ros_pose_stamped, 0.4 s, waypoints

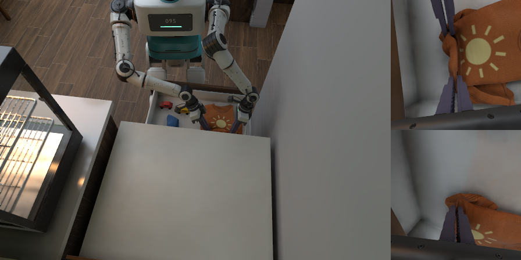R 508 179 621, 35 45 -82, -94 14 -32, 5. L 524 304 624, 28 -27 -92, -94 13 -32, 6. Base. Camera 1189 69 1829, -49 3 -87, 3 100 1
right_pose: {position: {x: 0.5075, y: 0.1790, z: 0.6212}, orientation: {x: -0.654, y: 0.695, z: 0.044, w: 0.295}}
right_gripper: {position: 0.0046}
left_pose: {position: {x: 0.5243, y: 0.3043, z: 0.6236}, orientation: {x: -0.628, y: 0.753, z: -0.195, w: 0.021}}
left_gripper: {position: 0.0064}
base: {forward: 0.0000, left: 0.0000, turn_left: 0.000}

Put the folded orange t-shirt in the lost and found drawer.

right_pose: {position: {x: 0.5075, y: 0.1791, z: 0.6209}, orientation: {x: -0.654, y: 0.695, z: 0.042, w: 0.295}}
right_gripper: {position: 0.0246}
left_pose: {position: {x: 0.5239, y: 0.3043, z: 0.6226}, orientation: {x: -0.628, y: 0.753, z: -0.196, w: 0.021}}
left_gripper: {position: 0.0244}
base: {forward: 0.0001, left: 0.0000, turn_left: 0.000}
